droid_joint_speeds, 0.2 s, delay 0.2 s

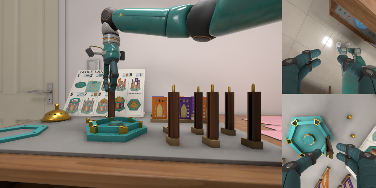R joints 120 45 -68 62 -87 102 -136, 626 -126 146, 7 -1 -100, 100 1 7, 31, tips 0 -25 145, 12 24 147, -12 24 147. L joints 155 106 -92 122 -54 110 -37, 327 323 235, 0 0 -100, 0 -100 0, 35, tips 0 27 145, 12 -25 146, -12 -25 146. Torso joints 404. Base. Head -25 0. Camera 180 -38 124, 91 -42 0, -42 -91 0

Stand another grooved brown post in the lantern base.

[0.41, 0.41, -0.38, 0.48, 0.54, 0.04, 0.49, 0.75, 0.000, 0.000, 0.000, 0.000, 0.000, 0.000, 0.000, 0.000, 0.000, 0.02, -0.01, 0.01, -0.01, 0.01, 0.01, 0.02, 0.72, 0.000, 0.000, 0.000, 0.000, 0.000, 0.000, 0.000, 0.000, 0.000, -0.005, 0.000, 0.000, 0.00, 0.00, 0.00]
